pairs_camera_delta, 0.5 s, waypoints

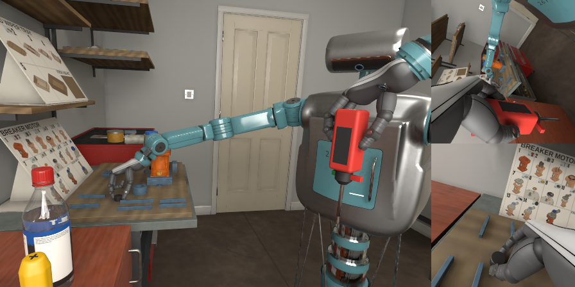R -336 181 889, -7 97 -24, -100 -5 7, 11, tips 16 29 125, 16 66 126, 7 44 69. L 235 -9 451, -40 91 0, 48 22 -85, 36, tips 17 -21 124, 21 -72 125, 5 -71 126. Base. Camera 392, 3 -98 -19

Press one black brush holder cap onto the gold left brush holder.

R: position x=+42 y=-43 z=+28 rotation rx=+31.6 ry=-2.3 rz=+0.4 grip=-11 thumb thumb_x=+0 thumb_y=+6 thumb_z=-1 index index_x=+1 index_y=-6 index_z=-1 middle middle_x=+0 middle_y=+0 middle_z=+0 | L: position x=+0 y=-1 z=+0 grip=-15 thumb thumb_x=+3 thumb_y=-27 thumb_z=-8 index index_x=-1 index_y=+19 index_z=-5 middle middle_x=+0 middle_y=+7 middle_z=-2 | base forward=+0 left=+0 turn_left=+0.0
